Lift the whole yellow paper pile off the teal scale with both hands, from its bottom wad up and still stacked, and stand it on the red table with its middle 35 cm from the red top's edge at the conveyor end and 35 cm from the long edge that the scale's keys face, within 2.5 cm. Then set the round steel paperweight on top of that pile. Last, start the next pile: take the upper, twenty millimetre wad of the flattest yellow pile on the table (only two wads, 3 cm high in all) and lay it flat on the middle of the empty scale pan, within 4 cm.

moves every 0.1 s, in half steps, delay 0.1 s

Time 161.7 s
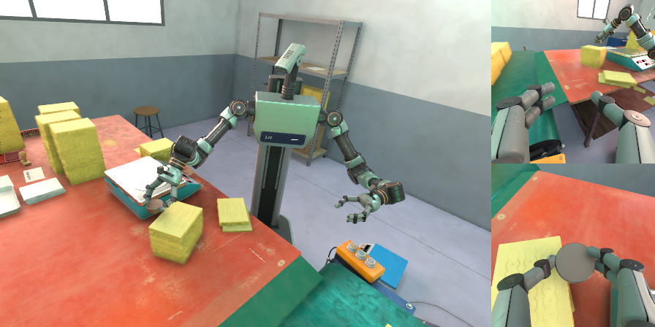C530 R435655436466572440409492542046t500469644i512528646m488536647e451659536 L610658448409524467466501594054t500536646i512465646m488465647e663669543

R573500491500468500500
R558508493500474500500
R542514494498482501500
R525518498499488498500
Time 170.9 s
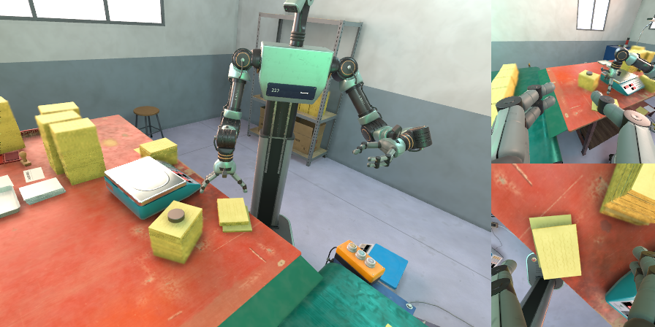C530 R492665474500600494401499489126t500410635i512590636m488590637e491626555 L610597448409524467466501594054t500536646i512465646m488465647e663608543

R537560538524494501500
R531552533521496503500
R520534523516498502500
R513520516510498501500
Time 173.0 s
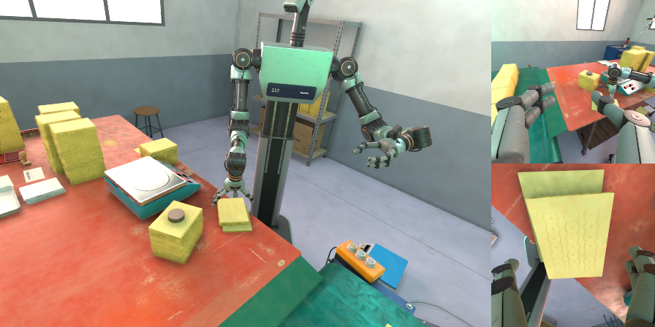C530 R501686483498599514401500484126t500412638i512586640m488585640e503626554 L610597448409524467466501594054t500536646i512465646m488465647e663608543

R501534502t500506503i500495503m500497502
R499526503t500500501i500501500m500502499
R498516501498498501500t500499500i500501500
R498508501i500501499
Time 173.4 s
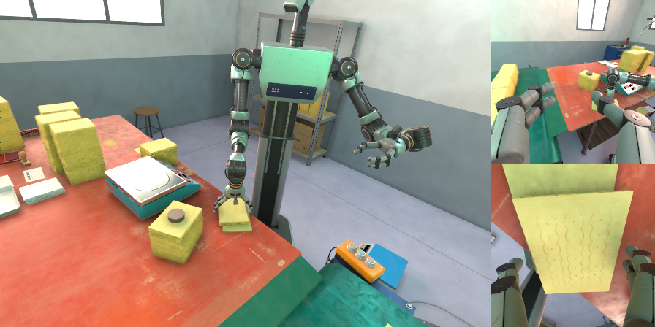C530 R502694483498599514401500484126t500417640i512583642m488582642e503626554 L610597448409524467466501594054t500536646i512465646m488465647e663608543

R501504502500500500500
R499500503
hold
hold
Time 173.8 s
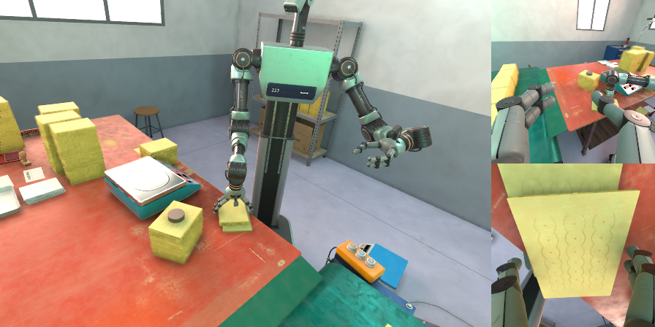C530 R502695483498599514401500483126t500415640i512583641m488584641e503626553 L610597448409524467466501594054t500536646i512465646m488465647e663608543

Rt500507504i500497503m500496503
Rt500515506i500489506m500488506
Rt500514505i500488506m500487506
Ri500486503m500487503
Ri500489501m500489501
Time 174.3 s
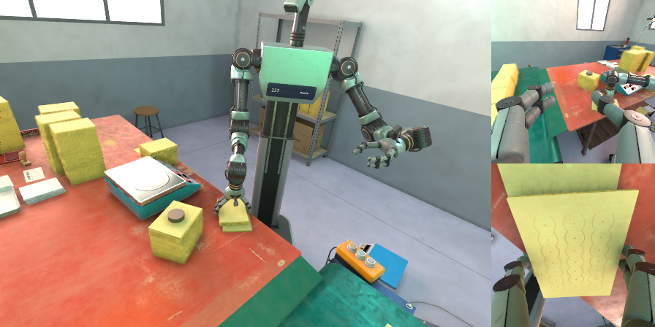C530 R502695483498599514401500483126t500427645i512576645m488575646e503626554 L610597448409524467466501594054t500536646i512465646m488465647e663608543

Ri500489500m500490500
Rt500493498i500501501m500500501
Rt500498500i500501502m500500502
Rt500504502i500499502m500498502
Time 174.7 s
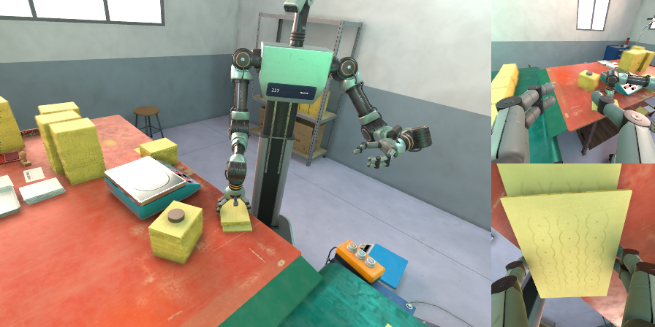C530 R502695483498599514401500483123t500426644i512566646m488566646e503626554 L610597448409524467466501594054t500536646i512465646m488465647e663608543

Rt500512505i500487501m500488501
hold
hold
Ri500493501
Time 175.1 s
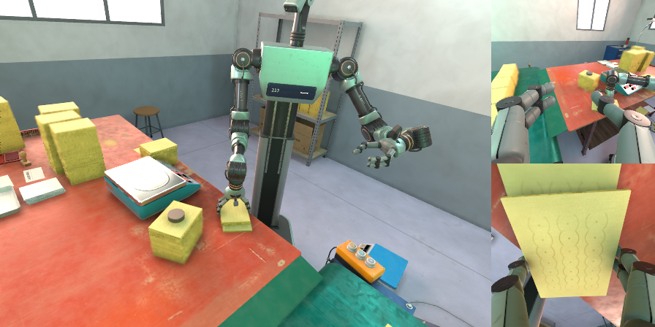C530 R502695483498599514401500483120t500426646i512564647m488564647e503626553 L610597448409524467466501594054t500536646i512465646m488465647e663608543

R498492501
R498482501
R499466503
R501452502
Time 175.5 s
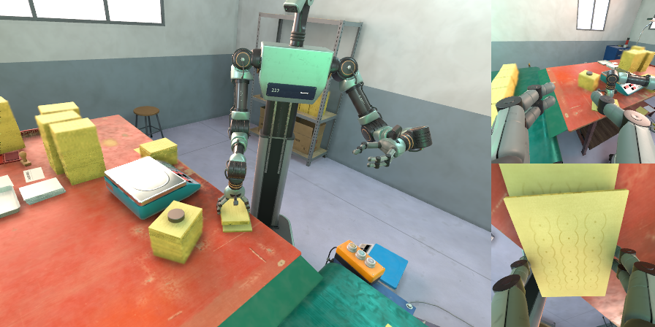C530 R501694483498599514401500483117t500428647i512562647m488562647e503626554 L610597448409524467466501594054t500536646i512465646m488465647e663608543

R500446500
R498448501i500493501m500493501
R498460501
R499476503
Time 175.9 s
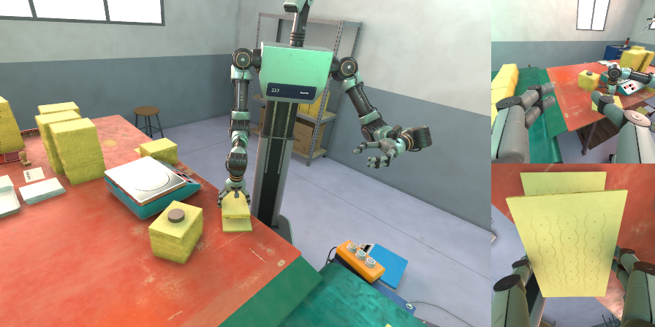C530 R502683483498599514401500483115t500430647i512561647m488561647e504626554 L610597448409524467466501594054t500536646i512465646m488465647e663608543

R498486501
hold
R498498501t500506501i500494501m500493501
hold
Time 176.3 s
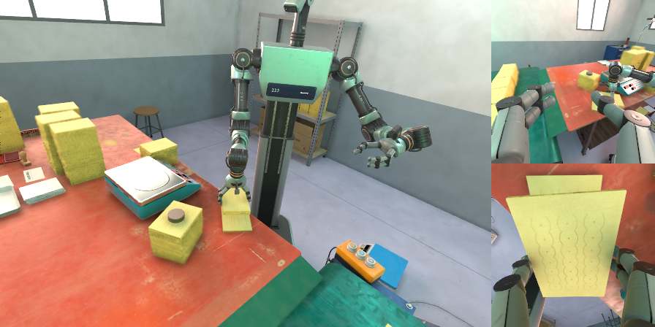C530 R502680483498599514401500483113t500430647i512560647m488560647e504626554 L610597448409524467466501594054t500536646i512465646m488465647e663608543

hold
R491494501500504500500t500507501i500493500m500492501
R481490500500508500500
R465484501500516500500
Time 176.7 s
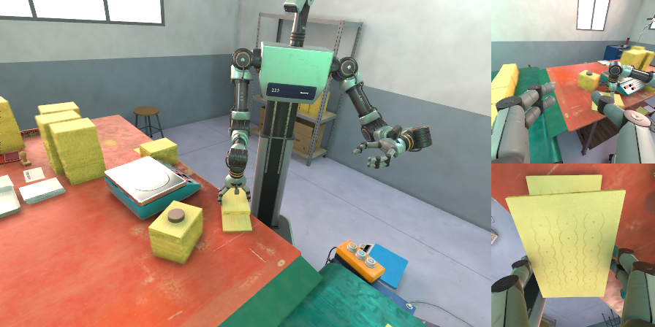C530 R501680483498599514401500484112t500430647i512559647m488559647e503626554 L610597448409524467466501594054t500536646i512465646m488465647e663608543

R451480501500522500500t500508502i500493501m500492501
R433474500500530500500
R426470500499534498500
R422466501499536498500
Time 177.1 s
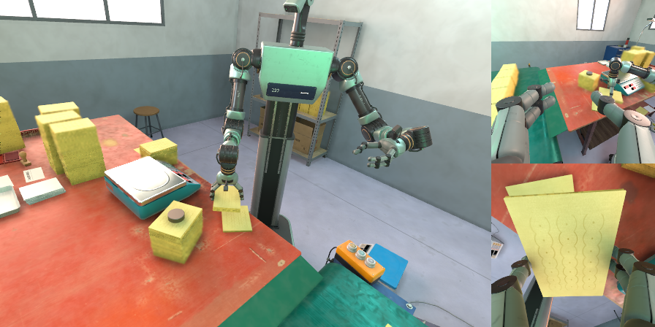C530 R491676482500599514400500500110t500431646i512558647m488558647e493625553 L610597448409524467466501594054t500536646i512465646m488465647e663608543

R419466500500536500500
R416468502501536502500
R418470506500534500500
R412472512500530500500
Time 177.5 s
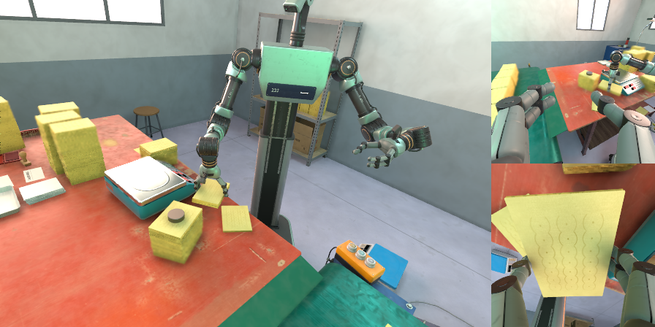C530 R474669482504599514404500527109t500431646i512558647m488558647e475622553 L610597448409524467466501594054t500536646i512465646m488465647e663608543

R412478519500522500500
R410484530500516500500
R404486536500512500500t500509501i500492500m500492500
R403488542500510500500
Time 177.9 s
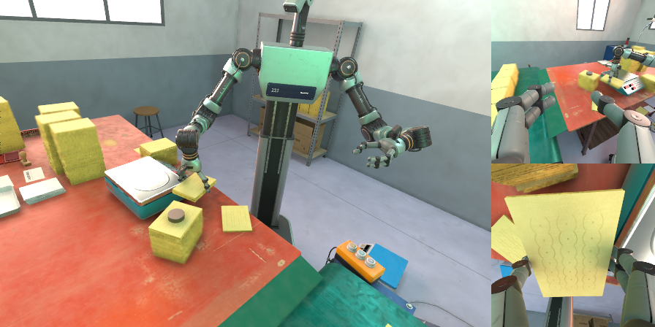C530 R456665485506599513410500544109t500431646i512557647m488557648e457614558 L610597448409524467466501594054t500536646i512465646m488465647e663608543

R403490542500508500500
R404490543500506500500t500506501i500494500m500494500
R406490542498506501500t500505501i500496500m500495500
R407492541498508501500t500503501i500498500m500497500
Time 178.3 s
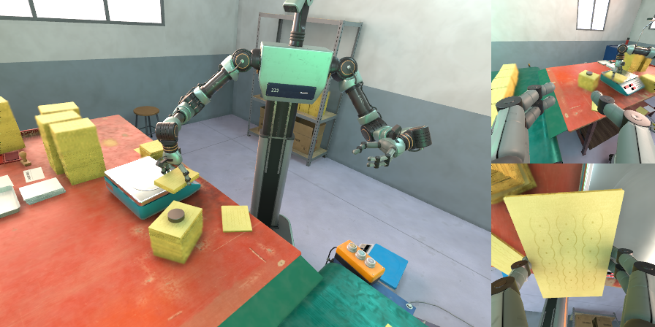C530 R435663494507599513413500549107t500432645i512556647m488556647e441602566 L610597448409524467466501594054t500536646i512465646m488465647e663608543

R407494541500508500500t500503501m500498500
R411496536500510500500t500502501i500499500
R416500533501512502500
R426504529501512502500t500502501m500498501
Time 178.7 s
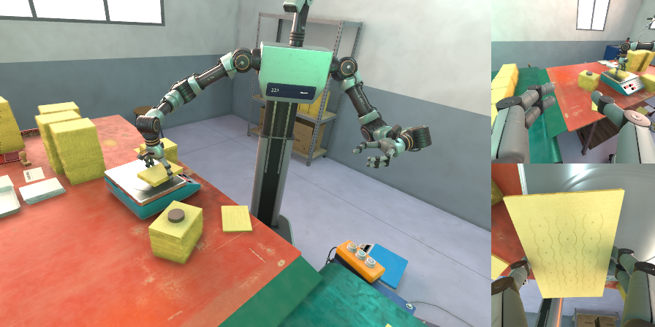C530 R414662502508599512416501555109t500431645i512557646m488557647e431589571 L609597448409524467466501594054t500536646i512465646m488465647e663608543

R437508524498512501500
R451516520498512501500i500499500m500498500
R465522516501510502500
R482524509m500498500
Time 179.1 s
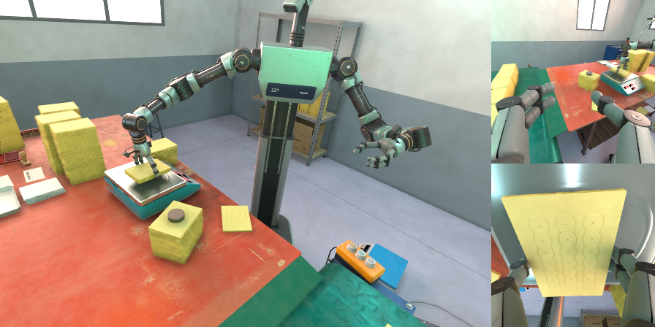C530 R400665507509599511422501562111t500430645i512558646m488558647e430587570 L609597448409524467466501594054t500536646i512465646m488465647e663608543

R493520504
R498516501498500501500
R501512502
R502506503t500503501
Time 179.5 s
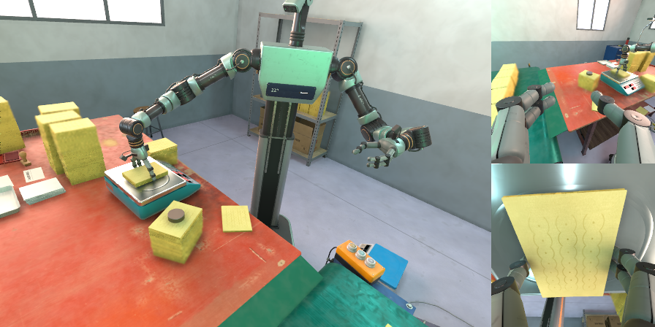C530 R397670508509599511423500564112t500429645i512559646m488559646e432590567 L609597447409524467466501594054t500536646i512465646m488465647e663608543

R502502503
hold
hold
hold
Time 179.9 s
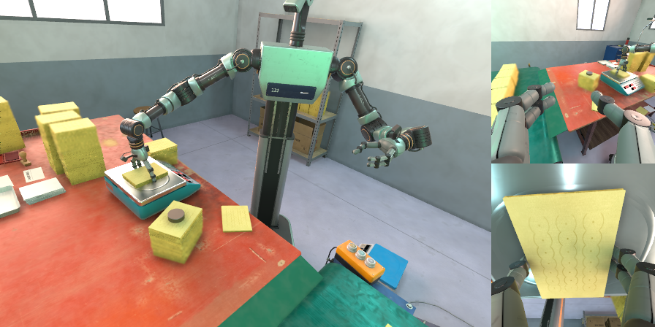C530 R397671508508599511423500564113t500429645i512559646m488559646e432591567 L610597448409524467466501594054t500536646i512465646m488465647e663608543

Rt500502500i500499500m500498500
Rt500501500i500499500m500499500
Rt500498500i500501500m500501500
R501500502t500497500i500503500m500503500
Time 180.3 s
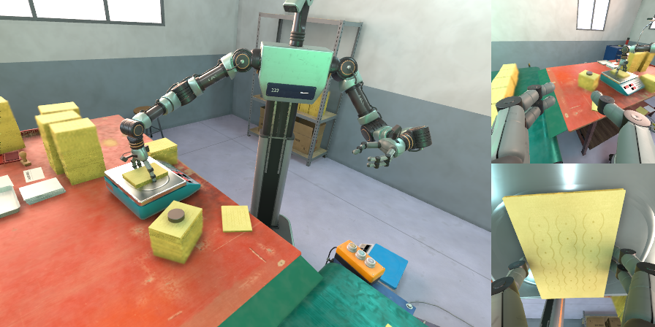C530 R397671508508599511423500564113t500429644i512559646m488559646e432591567 L610597448409524467466501594054t500536646i512465646m488465647e663608543

Rt500496500i500505500m500504500
Rt500496500i500513500m500511500
Rt500491496i500522497m500517498
Rt500486493i500526492m500519495
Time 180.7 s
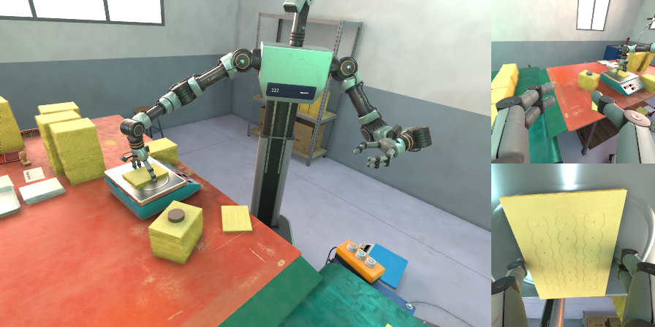C530 R397671508508599511423500564124t500424644i512565646m488565646e433591567 L610597448409524467466501594054t500536646i512465646m488465647e663608543

Rt500491495i500514494m500513495
Rt500497498i500503497
Ri500497500
Rt500502501m500501499
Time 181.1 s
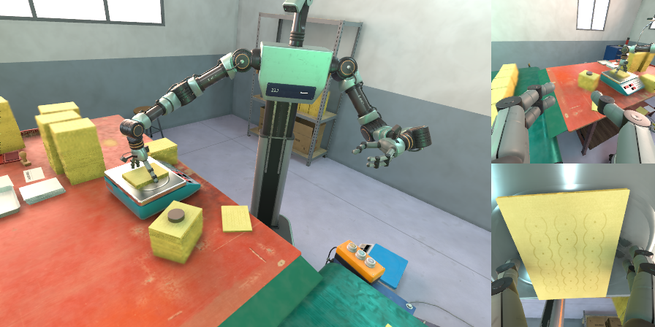C530 R397671508509599511423500564126t500413639i512587640m488583642e433591567 L609597448409524467466501594054t500536646i512465646m488465647e663608543

hold
hold
hold
hold
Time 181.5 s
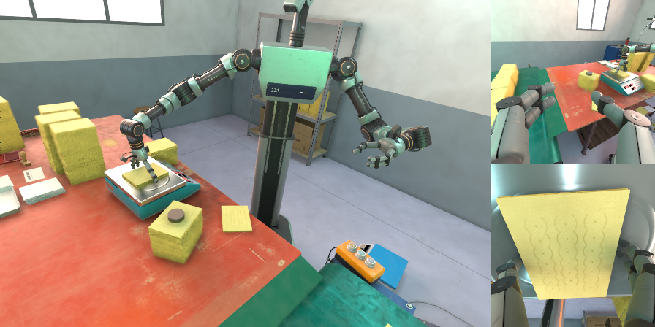C530 R397671508509599511423500564126t500415640i512584640m488584641e433591567 L609597448409524467466501594054t500536646i512465646m488465647e663608543

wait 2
R501496502
R501490502
R503480501
R506468501
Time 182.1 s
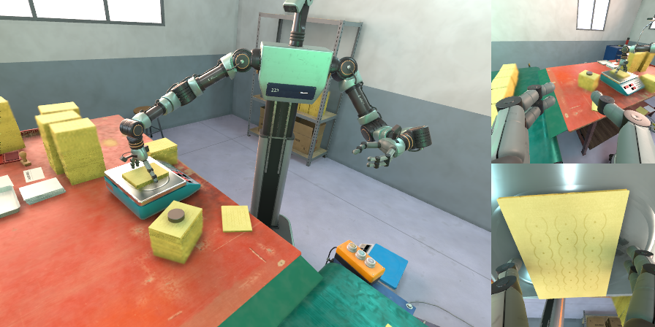C530 R397671508509599511423500564126t500415640i512584640m488584641e432591567 L609597448409524467466501594054t500536646i512465646m488465647e663608543

R508456495498498501500
R518448484495498503500
R532442472492496505500
R543440463488492508500
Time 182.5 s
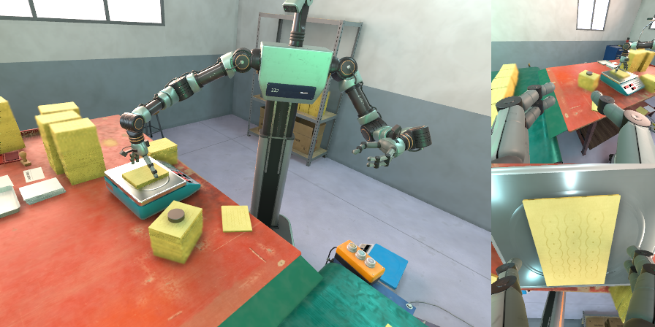C530 R399662506507599509422500563126t500415640i512584640m488584641e429585570 L609597448409524467466501594054t500536646i512465646m488465647e663608543

R548440457487490509500
R547444458488492508500
R539454465490494507500
R527468475493494504500
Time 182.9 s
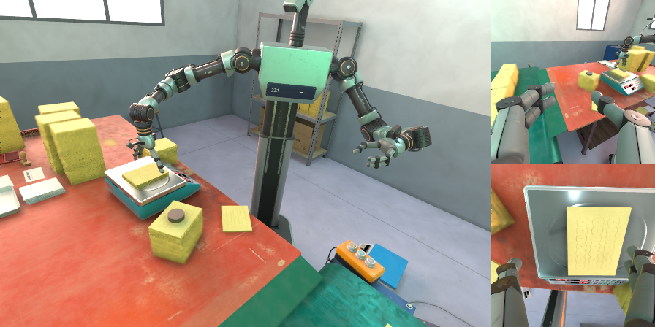C530 R408650497501600501419500558126t500415640i512584640m488584641e425577573 L610597448409524467466501594054t500536646i512465646m488465647e663608543

R514482489
R506492498497500499500
hold
hold
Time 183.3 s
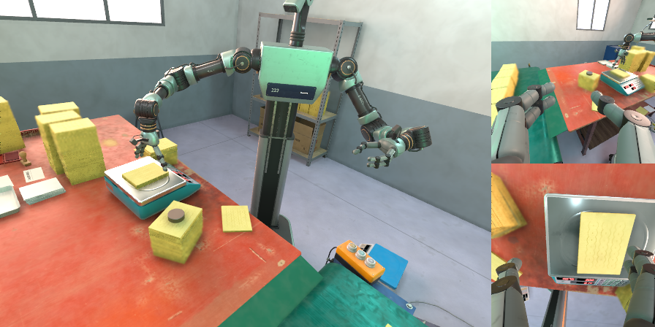C530 R412646493499600498417500556126t500415640i512584640m488584641e424575572 L609597447409524467466501594054t500536646i512465646m488465647e663608543

hold
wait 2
R502496503
hold
hold
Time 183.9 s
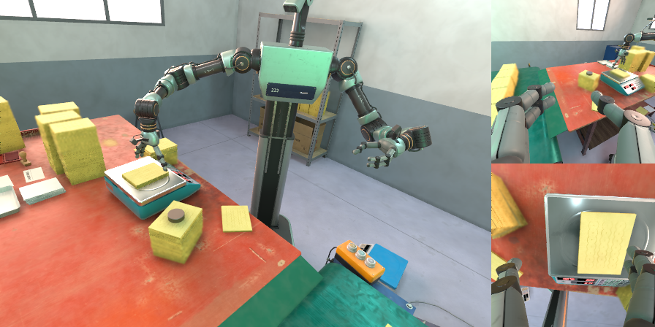C530 R412646493499600497417501556126t500415640i512584640m488584641e424575572 L609597448409524467466501594054t500536646i512465646m488465647e663608543

R502498503
hold
hold
hold
